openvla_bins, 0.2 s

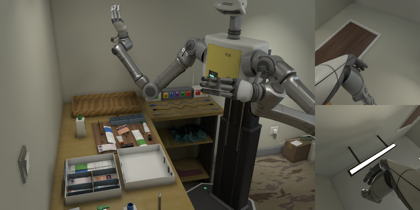R -254 -592 1736, -6 -100 5, -20 -4 -98, 21, tips 16 32 134, 25 69 135, 7 70 135, -11 70 131. L 167 -74 942, -94 -13 30, 31 -4 95, 104, tips 9 10 133, 25 -112 135, 7 -113 135, -11 -113 131. Base. Camera 930, 1 -91 -41

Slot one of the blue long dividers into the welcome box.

112 153 130 124 138 88 55 128 128 128 128 128 128 128 128 128 128 128 128 128 128 128 128 128 128 255 128 128 128 128 128 128 128 128 128 128 128 128 128 128 128
